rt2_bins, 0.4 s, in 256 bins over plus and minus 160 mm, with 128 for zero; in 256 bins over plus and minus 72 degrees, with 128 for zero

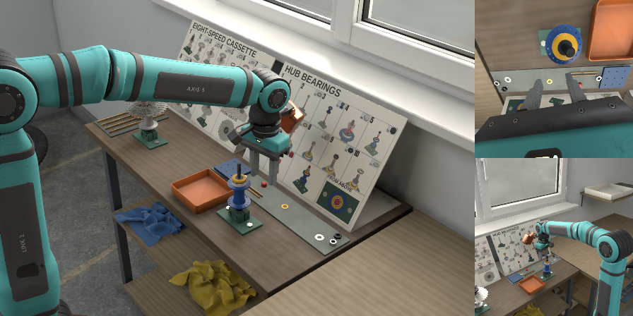R 624 -51 120, 0 0 -100, -22 98 0, 45. Camera -57 -912 873, 48 69 -54, 82 -58 0

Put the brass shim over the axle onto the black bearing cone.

0 159 120 90 128 128 168 151
